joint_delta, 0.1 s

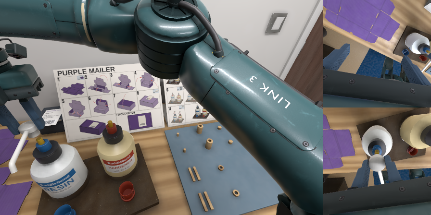R joints 117 -20 -96 51 120 -94 67, 420 169 271, -1 0 -100, 5 -100 0, 32. L joints -19 131 35 70 125 -111 15, 412 442 423, 0 0 -100, 16 -99 0, 110. Torso joints 344. Base. Head -19 36. Camera 112 -28 487, 76 -26 -59, -32 -95 0

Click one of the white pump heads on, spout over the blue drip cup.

R496499497502494505496490 E501500
